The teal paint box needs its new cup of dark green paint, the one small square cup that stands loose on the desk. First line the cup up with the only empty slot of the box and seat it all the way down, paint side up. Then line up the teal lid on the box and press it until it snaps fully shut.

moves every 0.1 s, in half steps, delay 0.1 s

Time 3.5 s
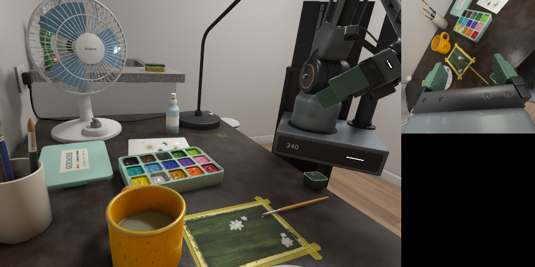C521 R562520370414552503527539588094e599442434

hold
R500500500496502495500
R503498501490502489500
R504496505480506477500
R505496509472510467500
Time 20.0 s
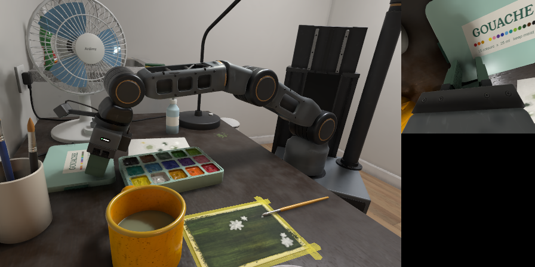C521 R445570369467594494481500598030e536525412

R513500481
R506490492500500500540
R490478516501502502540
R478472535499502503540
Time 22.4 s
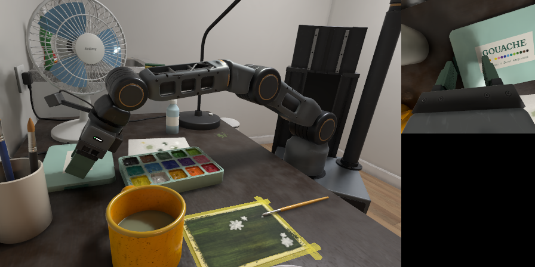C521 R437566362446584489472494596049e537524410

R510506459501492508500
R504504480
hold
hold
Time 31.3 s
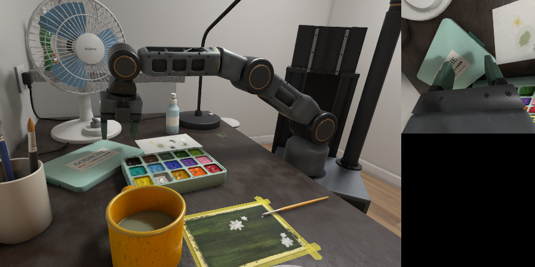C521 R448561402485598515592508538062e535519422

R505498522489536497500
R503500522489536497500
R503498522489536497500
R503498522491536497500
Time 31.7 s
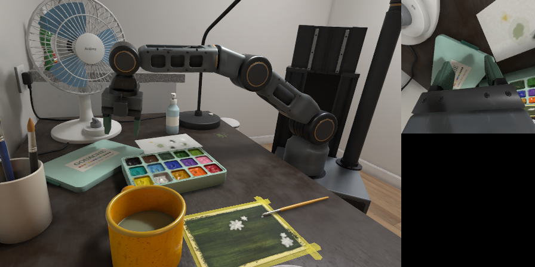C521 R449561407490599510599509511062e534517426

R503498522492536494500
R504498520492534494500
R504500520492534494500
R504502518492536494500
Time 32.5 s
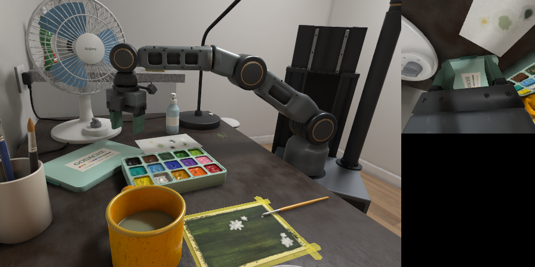C521 R450562415500600501592501462062e533518431

R501532504
R501522502
hold
hold
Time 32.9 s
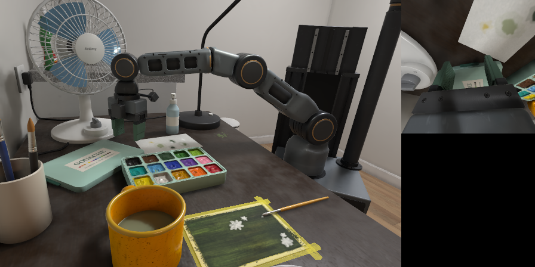C521 R450568416500600500591500459062e533517432

hold
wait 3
R500514500500500500494
R500526500
R500532500
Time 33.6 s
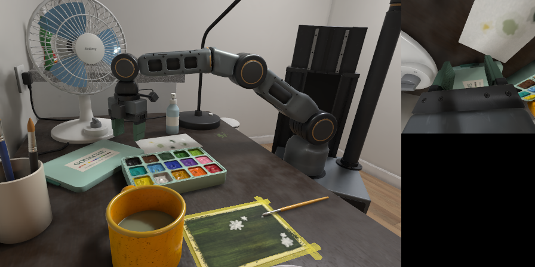C521 R450568416500600500591500459062e533517432

R499528498
R498518494
R497508492
R498502494
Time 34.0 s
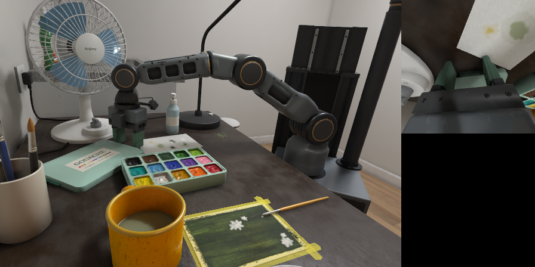C521 R450574416500600500591500459056e533518432

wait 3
R500500500500500500460
R500500500500500500460
R500500500500500500460
hold
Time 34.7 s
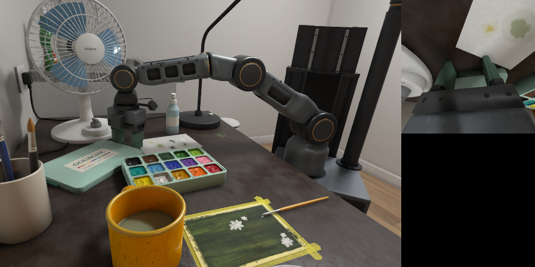C521 R450574415500600500591500459056e532518432

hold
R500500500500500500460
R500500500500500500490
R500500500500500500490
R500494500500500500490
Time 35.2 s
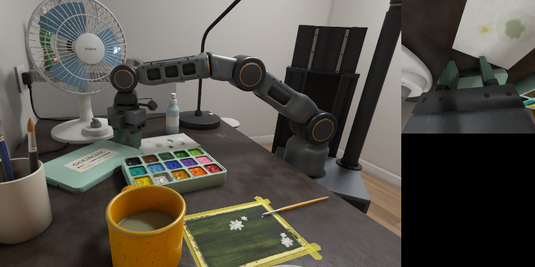C521 R450574415500600500591500459044e532518432

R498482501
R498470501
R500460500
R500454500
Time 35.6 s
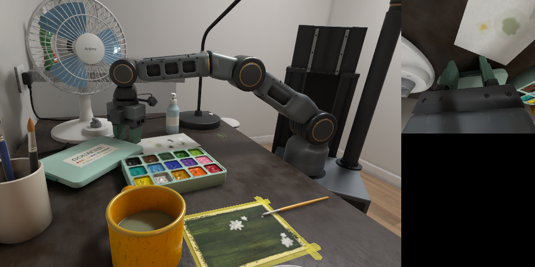C521 R449570415500600500591500459045e532519432

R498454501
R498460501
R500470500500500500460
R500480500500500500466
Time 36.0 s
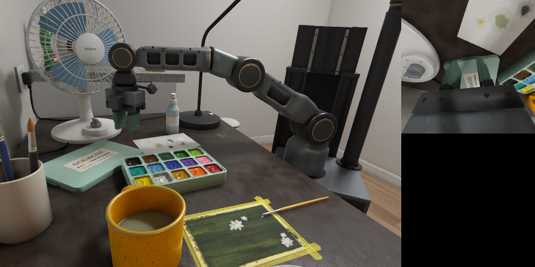C521 R449560415500600500591500459034e532519432

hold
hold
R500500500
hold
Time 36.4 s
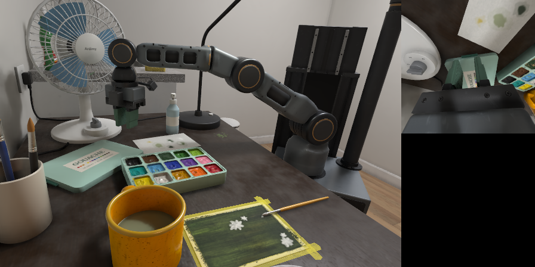C521 R449559415500600500591500459022e531520432

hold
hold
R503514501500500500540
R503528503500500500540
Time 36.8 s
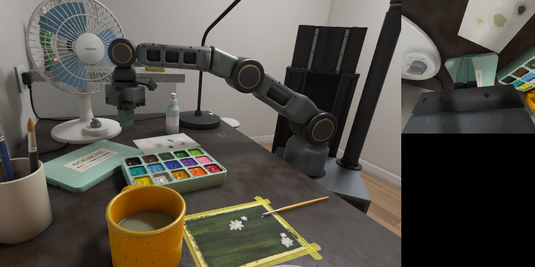C521 R449559415500600500591500459000e531520432

R503540503500502500540
R503544503501502502540
R503540503501502502540
R501534502500500500533
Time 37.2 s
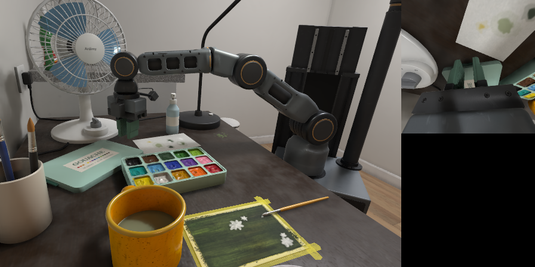C521 R450568416500600500591500458025e533517432

R500530500
R500526500
R499516498
R499510496
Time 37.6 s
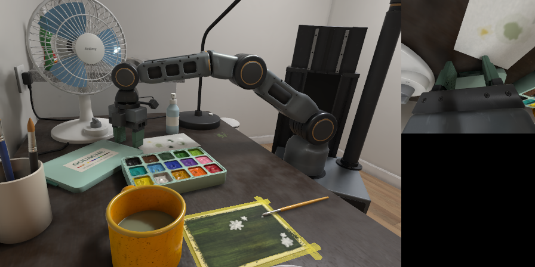C521 R450574416500600500591500458054e533517432

R498504494
R498502494
hold
hold
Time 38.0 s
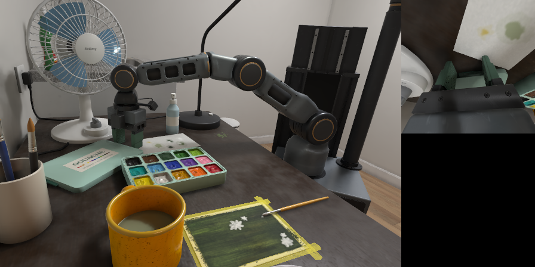C521 R450574415500600500591500458054e532518432

hold
R499500498500500500460
R497500499500500500460
R497500499498500501460
R499500498
R499500498
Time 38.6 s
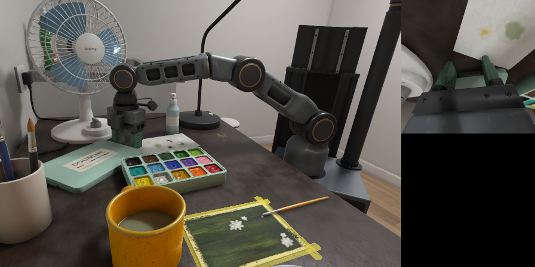C521 R449574415500600500591500458054e532519432

R499500498501500502460
R499500498501500502490
R499500498500500500490
R499500498500500500490
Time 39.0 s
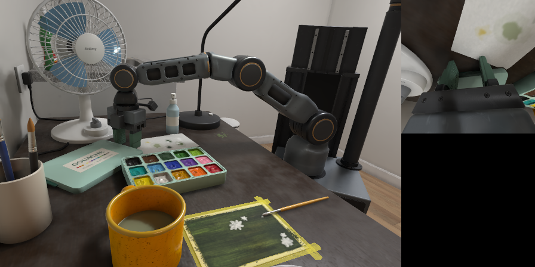C521 R449574414500600500591500458044e532518431

hold
R498498501
R498496501
R500492500
